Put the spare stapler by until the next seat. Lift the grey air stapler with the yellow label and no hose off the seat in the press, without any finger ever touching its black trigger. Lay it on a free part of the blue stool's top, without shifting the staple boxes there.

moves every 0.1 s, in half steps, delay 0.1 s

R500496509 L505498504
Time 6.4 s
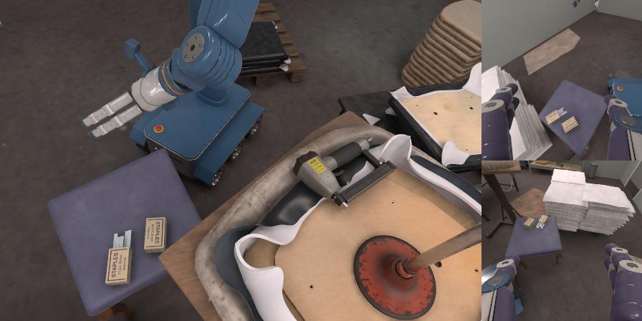C556 R324632438526563427410489458126t500425646i512574647m488574647e337536535 L448611353425564517541525587126t500575645i512426647m488426647e518533414

R494500513 L521498497502494496500
L536498494502490495500
L555500490503484493500
R500496509 L575502484504478491500
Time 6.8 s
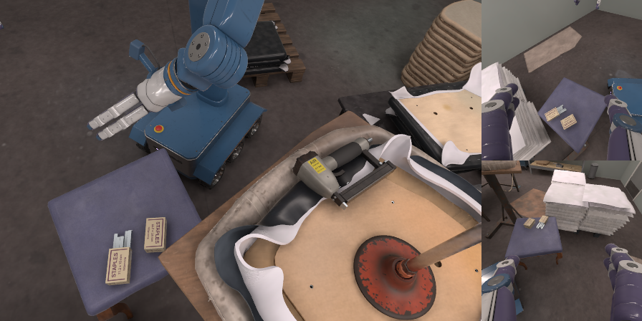C556 R323633438526563427410489459126t500425646i512574647m488574647e337536535 L452611351426566514538523590126t500575645i512426647m488426647e520533414

L590502481506476487500
L599502479507472485500
L603504481507470484500
L604504484507472484500
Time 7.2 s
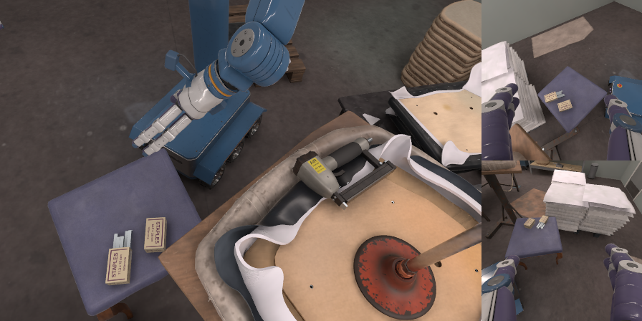C556 R323632438526563427410489459126t500425646i512574647m488574647e337536535 L471613346430571504522516596126t500575645i512426647m488426647e533535417

L605504486507472484500
L606504489507470484500
L605504491507470484500
L608504494507472484500
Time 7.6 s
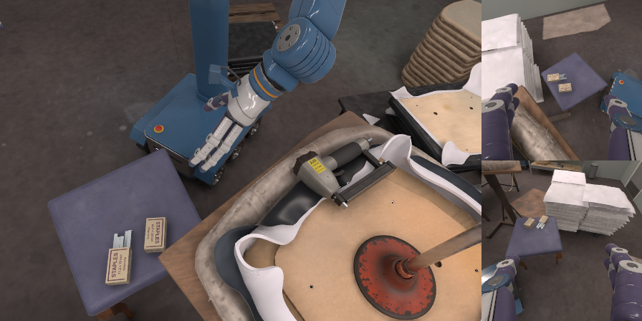C556 R323632438526563427410489459126t500425646i512574647m488574647e337536535 L492615341438578494503510599126t500575645i512426647m488426647e547540422

L606504498507472484500
L606502500507472484500
L607502502507470484500
L605504506507470484500
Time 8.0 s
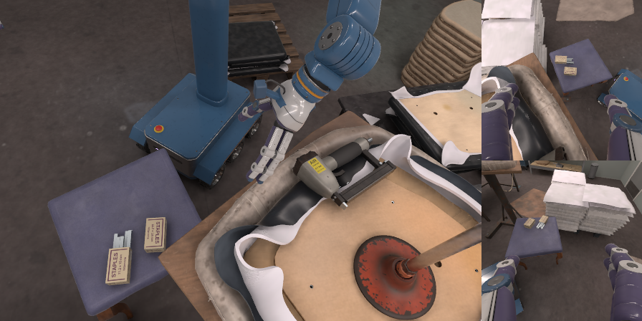C556 R323632438526563427410489459126t500425646i512574647m488574647e337536535 L513617337449585486483506598126t500575645i512426647m488426647e557547426

L603504510509472484500
L605504510509472484500
L602504511507472484500
L602504513507472484500
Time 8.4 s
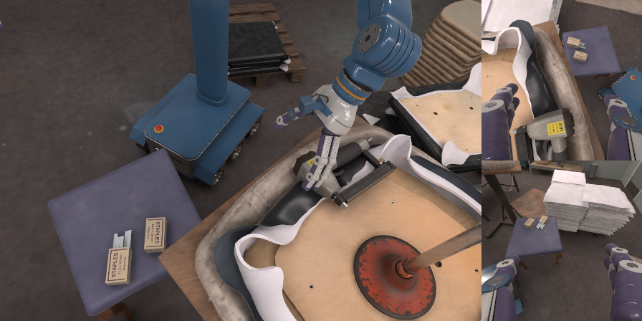C556 R323632438526563427410489459126t500425646i512574647m488574647e337536535 L535620335461590482462502593126t500575645i512426647m488426647e562553429

L594502516507474485500
L582502517505478485500
L562500519503484488500
L546498519503486493500
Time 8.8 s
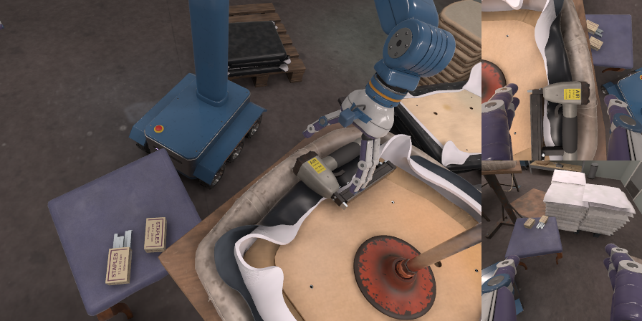C556 R323632438526563427410489459126t500425646i512574647m488574647e337536535 L554622334474594480447503585126t500575645i512426647m488426647e562556429

L527496519502492495500
L511494518
hold
hold
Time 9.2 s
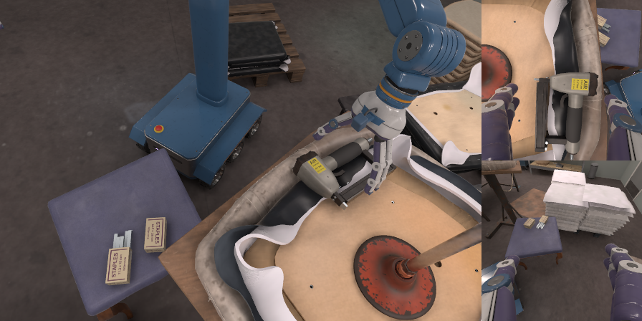C556 R323632438526563427410489459126t500425646i512574647m488574647e337536535 L558623334477595481443503582126t500575645i512426647m488426647e562556428

hold
hold
L501492522
hold
L503494523
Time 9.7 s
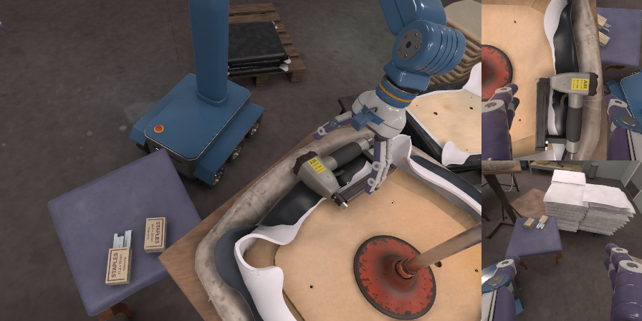C556 R323632438526563427410489459126t500425646i512574647m488574647e337536535 L558622334478595481443503582126t500575645i512426647m488426647e562556428

hold
hold
hold
L515504529501498498500
L528518535502500496500
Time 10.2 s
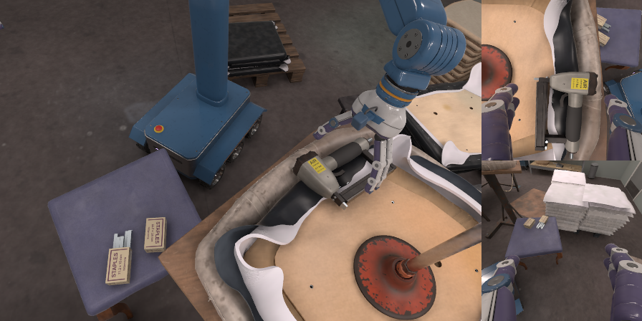C556 R323632438526563427410489459126t500425646i512574647m488574647e337536535 L558623334478595481443503582126t500575645i512426647m488426647e562556429

L535532538504500495500
L535544538505500494500
L524550530505500494500
L512546523502500495500
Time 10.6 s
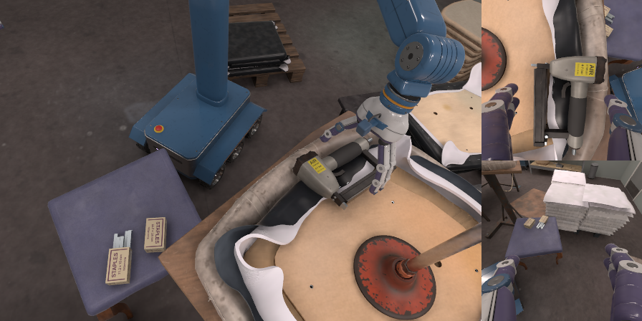C556 R323632438526563427410489459126t500425646i512574647m488574647e337536535 L565631338481597484443503582126t500575645i512426647m488426647e564560429

L501538518
L499530517
L500520515
L500510515
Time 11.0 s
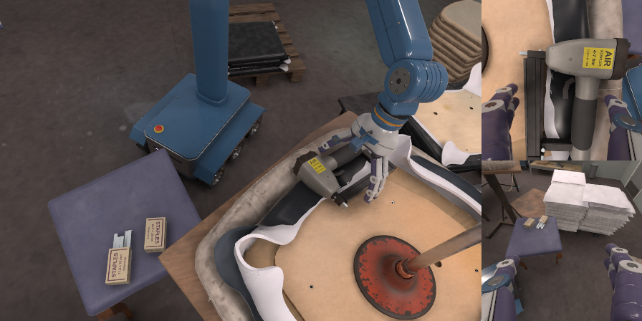C556 R323633438526563427410489459126t500425646i512574647m488574647e337536535 L566641338483597485444503582126t500575645i512426647m488426647e561561426

L499500517
hold
hold
hold
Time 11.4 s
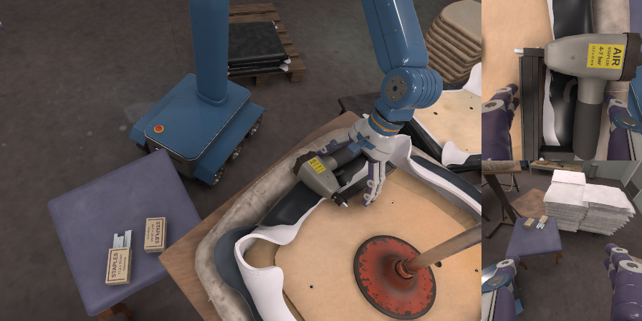C556 R323632438526563427410489459126t500425646i512574647m488574647e337536535 L566644338483597485444503582126t500575645i512426647m488426647e559561424

L501492518
L501492518498498499500t500495500i500505500m500505500
L499494517496498498500
Lt500495500i500505500m500505500
Lt500498501i500501501m500501501
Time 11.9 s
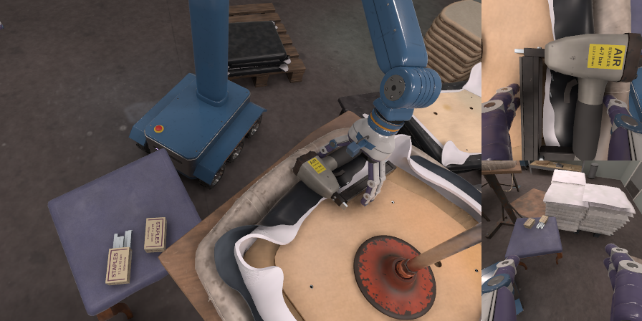C556 R323632438526563427410489459126t500425646i512574647m488574647e337536535 L566644337483597484443504582124t500571646i512430647m488430647e560562425

L501490518t500493502i500505502m500505502
Lt500497500i500504500m500504500
Li500503499m500503499
Lt500504499i500501499m500502499
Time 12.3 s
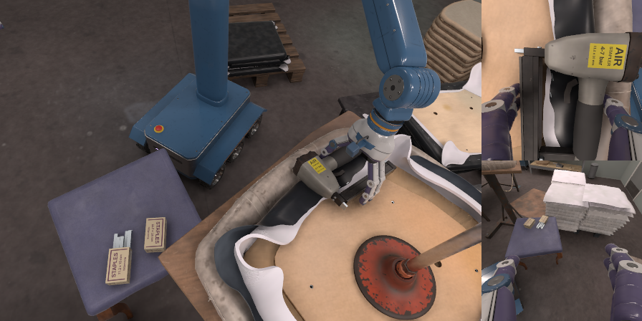C556 R323632438526563427410489459126t500425646i512574647m488574647e337536535 L566644337483597483443504582115t500566647i512434648m488433648e561562425

Lt500504499i500502499m500503499
Li500504500m500504500
Lm500505500
Li500504500m500505500
Li500504500m500505500
Lt500497500i500500499m500501500
Lt500489502i500505501m500507501
Lt500480503i500512502m500513502
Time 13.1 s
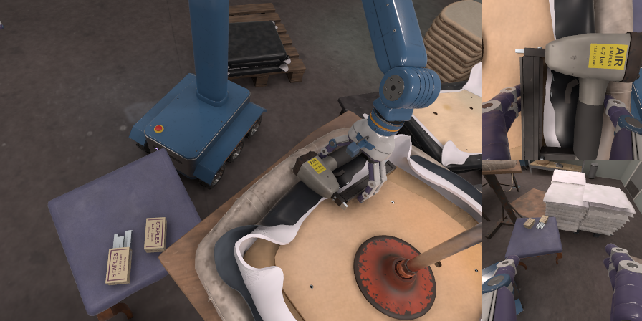C556 R323632438526563427410489459126t500425646i512574647m488574647e337536535 L567644337483597483443504582113t500570645i512440647m488439646e561562425

Lt500473503i500520502m500521502
L500488520m500521502
L500486520t500474501i500522501m500523501
L500480520
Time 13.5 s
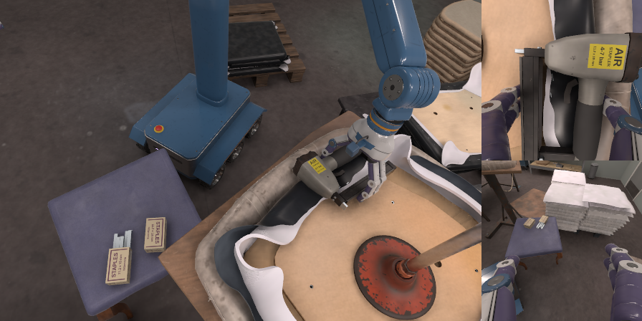C556 R323632438526563427410489459126t500425646i512574647m488574647e337536535 L566644337484597483443505582106t500564646i512440647m488440647e561562426

L502472521
L502464521
L501460522
L499460522
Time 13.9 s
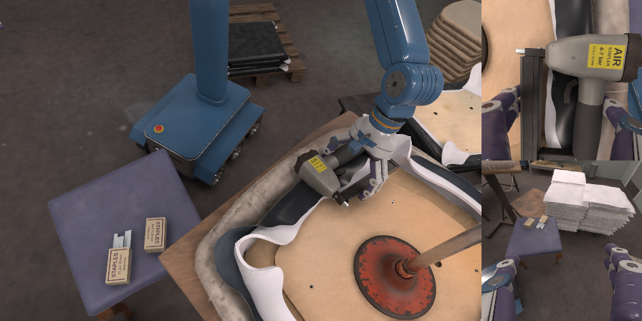C556 R323632438526563427410489459126t500425646i512574647m488574647e337536535 L567642337484597483443504582106t500563646i512440647m488440647e562562427

L500458524500500500500
L500464524
L500476524
hold
